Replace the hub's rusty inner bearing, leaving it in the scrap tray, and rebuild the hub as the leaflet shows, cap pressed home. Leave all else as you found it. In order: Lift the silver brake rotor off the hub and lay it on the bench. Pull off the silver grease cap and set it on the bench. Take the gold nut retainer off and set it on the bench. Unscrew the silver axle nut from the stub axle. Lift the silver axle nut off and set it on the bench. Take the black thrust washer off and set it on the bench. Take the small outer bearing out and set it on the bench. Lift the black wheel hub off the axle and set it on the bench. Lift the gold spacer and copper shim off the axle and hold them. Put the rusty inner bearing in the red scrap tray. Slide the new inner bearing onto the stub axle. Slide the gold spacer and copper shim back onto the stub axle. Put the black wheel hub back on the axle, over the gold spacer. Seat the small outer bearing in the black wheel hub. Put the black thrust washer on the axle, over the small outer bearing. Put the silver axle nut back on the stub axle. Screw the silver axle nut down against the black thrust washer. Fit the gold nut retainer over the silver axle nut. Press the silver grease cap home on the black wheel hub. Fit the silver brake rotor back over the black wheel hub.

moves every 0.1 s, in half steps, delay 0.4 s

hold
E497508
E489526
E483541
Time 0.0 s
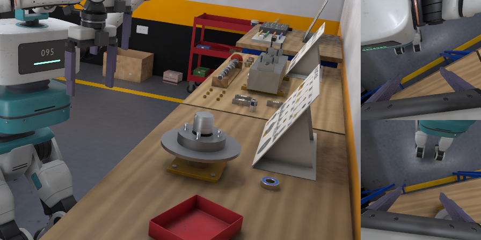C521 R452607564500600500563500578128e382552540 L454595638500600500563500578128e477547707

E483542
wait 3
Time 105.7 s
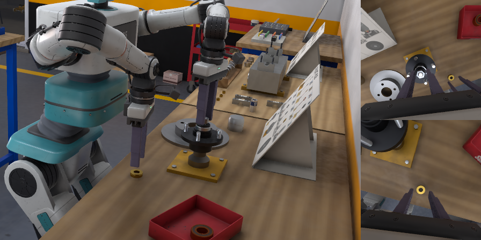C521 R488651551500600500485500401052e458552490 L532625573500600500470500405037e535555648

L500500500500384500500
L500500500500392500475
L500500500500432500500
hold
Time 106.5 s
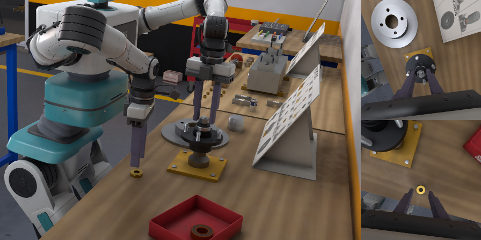C521 R488651551500600500485500401052e458552490 L532625573500600500593500463023e532548648

hold
L500500500500548500500
L500500500500596500500
L500500500500614500500
L502500499500616500500
L502500499500616500500
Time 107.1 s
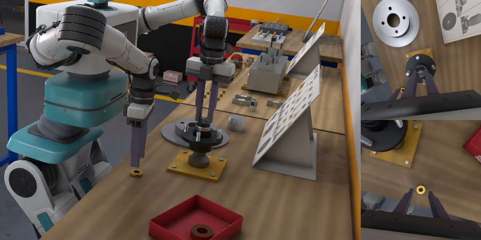C521 R488651551500600500485500401052e458552490 L532625573500600500587500450023e532549648

L502500499500616500500
L502500499500616500500
L501500497500614500500e503512497
L501500497500614500500
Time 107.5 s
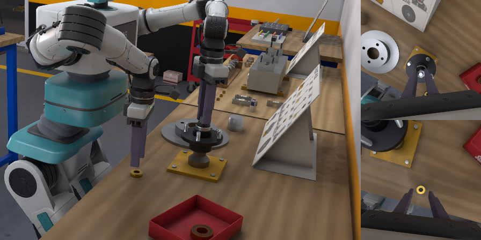C521 R488651551500600500485500401052e458552490 L532625573500600500518500402023e534554648

L501500497500616500500
L501500497500616500500
L501500497500616500500
L501500496500616500500
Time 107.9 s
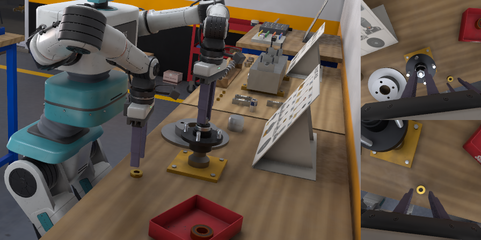C521 R488651551500600500485500401052e458552490 L532625573500600500445500416023e535556648

L501500496500616500500
L501500496500616500500
L499500496500616500500
L499500496500616500500
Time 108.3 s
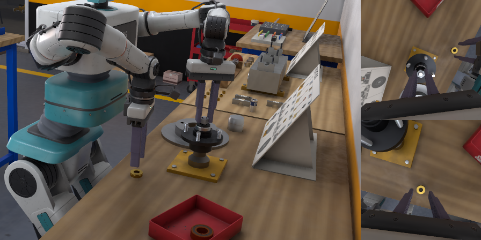C521 R488651551500600500485500401052e458552490 L532625573500600500400500499023e537561648

L499500496500616500500
L499500496500616500500
L499500496500616500500
L497500497500616500500
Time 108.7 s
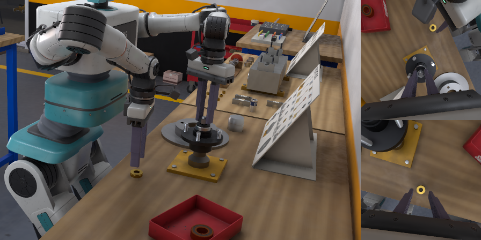C521 R488651551500600500485500401052e458552490 L533625573500600500427500568023e537563648

L497500499500616500500
L497500499500616500500
L497500499500608500514
L497500499500568500500
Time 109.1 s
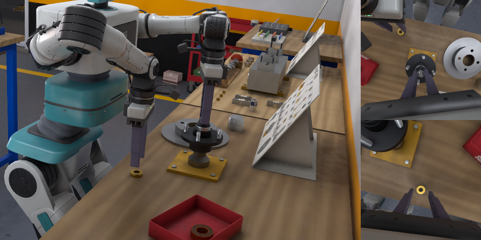C521 R488651551500600500485500401052e458552490 L533625573500600500516500599023e538566647

L497500499500526500500
hold
L500500500
hold
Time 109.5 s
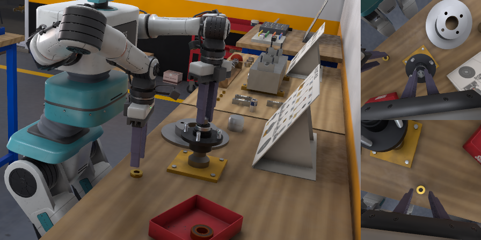C521 R488651551500600500485500401052e458552490 L533625573500600500577500563023e538568647

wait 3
L500500500500450500500e499490503
L500500500500402500500
L501500502500386500500
L500500500500386500500
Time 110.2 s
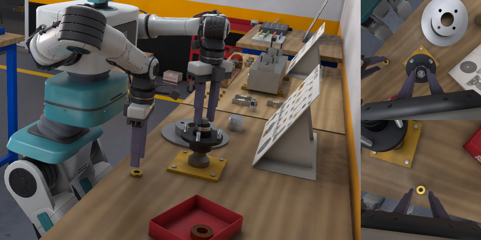C521 R488651551500600500485500401052e458552490 L532625573500600500579500562037e538568647

L500500500500384500500
L500500500500384500500
L500500500498384501500
L500500500498384501500
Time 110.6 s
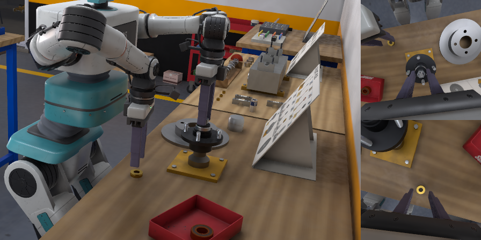C521 R488651551500600500485500401052e458552490 L532625573500600500512500599037e537566647

L500500500500384500500
L500500500500384500500e496480501
L500500500500384500500
L500498500500386500500
